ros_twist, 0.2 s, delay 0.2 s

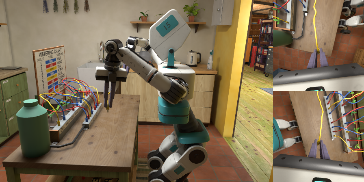R 380 -125 249, 23 13 -97, 91 -38 17, 12. L 399 460 249, 13 -7 -99, -95 -29 -11, 12. Base. Camera 242 1375 570, 3 -96 -27, -100 -4 1

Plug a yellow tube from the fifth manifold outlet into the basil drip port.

right_twist: {linear: {x: 0.136, y: 0.008, z: 0.002}, angular: {x: 0.59, y: -0.13, z: -0.38}}
right_gripper: {position: 0.000}
left_twist: {linear: {x: 0.168, y: -0.109, z: -0.003}, angular: {x: -0.61, y: -0.10, z: 0.36}}
left_gripper: {position: 0.000}
cmd_vel: {linear: {x: 0.000, y: 0.000}, angular: {z: 0.00}}
